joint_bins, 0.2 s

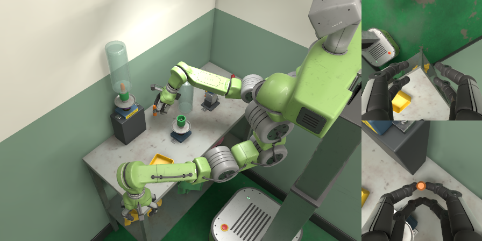R joints -32 21 45 39 156 95 -129, 615 157 107, 32 29 -90, 67 -74 0, 11, tips 18 -14 146, 18 13 146, -18 6 146, -18 -3 146. L joints 60 -13 83 42 121 147 -64, 298 572 130, 0 0 -100, 56 83 0, 53, tips 18 35 146, 18 -34 146, -18 -34 146, -18 34 146. Torso joints 752. Base. Camera -117 832 1178, 43 -49 -76, -75 -67 1

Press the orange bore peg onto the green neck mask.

123 94 166 152 109 165 118 0 128 128 128 128 128 128 128 128 128 128 128 128 128 129 128 128 128 128 128 109 128 128 128 128 128 128 128 128 128 128 128 128 128 128 128 128
